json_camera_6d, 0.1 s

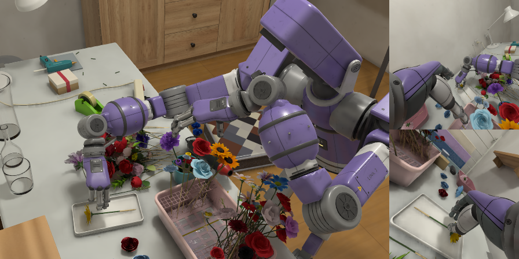R -274 212 1255, -13 86 49, 31 50 -81, 15, tips 15 31 124, 24 62 125, 6 62 126, -10 41 66. L 9 1 1085, -27 59 76, 96 17 21, 96, tips 15 12 123, 21 -106 124, 4 -106 125, -13 -107 122. Base. Camera 1737, 6 -77 -63
{"right": {"position": [-0.274, 0.212, 1.255], "rotation": [0.942, -0.047, 0.332, 0.309, 0.505, -0.806], "gripper": 0.015, "thumb": [0.015, 0.031, 0.124], "index": [0.024, 0.062, 0.125], "middle": [0.006, 0.062, 0.126], "ring": [-0.010, 0.041, 0.066]}, "left": {"position": [0.009, 0.001, 1.085], "rotation": [0.001, -0.788, 0.616, 0.964, 0.165, 0.210], "gripper": 0.096, "thumb": [0.015, 0.012, 0.123], "index": [0.021, -0.106, 0.124], "middle": [0.004, -0.106, 0.125], "ring": [-0.013, -0.107, 0.122]}, "base": [0.000, 0.000, 0.000]}

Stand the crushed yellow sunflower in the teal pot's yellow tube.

{"right": {"position": [-0.274, 0.218, 1.259], "rotation": [0.942, -0.047, 0.331, 0.309, 0.505, -0.806], "gripper": 0.015, "thumb": [0.014, 0.032, 0.124], "index": [0.024, 0.062, 0.125], "middle": [0.006, 0.062, 0.126], "ring": [-0.010, 0.041, 0.065]}, "left": {"position": [0.009, 0.001, 1.085], "rotation": [0.001, -0.788, 0.616, 0.963, 0.165, 0.211], "gripper": 0.096, "thumb": [0.015, 0.012, 0.123], "index": [0.021, -0.106, 0.124], "middle": [0.004, -0.106, 0.125], "ring": [-0.013, -0.107, 0.122]}, "base": [0.000, 0.000, 0.000]}
